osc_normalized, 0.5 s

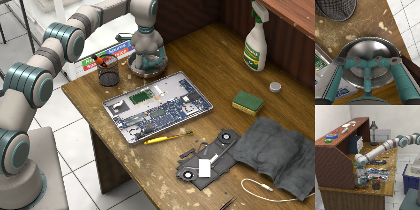R 553 533 13, 0 0 -100, 73 68 0, 0, tips 0 -7 161, 8 4 162, -7 5 160. Camera 194 -957 1361, 18 68 -71, 96 -28 -3

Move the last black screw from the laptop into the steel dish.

[0.000, 0.000, 0.000, 0.000, 0.000, 0.000, 0.89, 0.000, -0.115, 0.057, 0.122, 0.071, 0.088, -0.117, 0.068, 0.079]
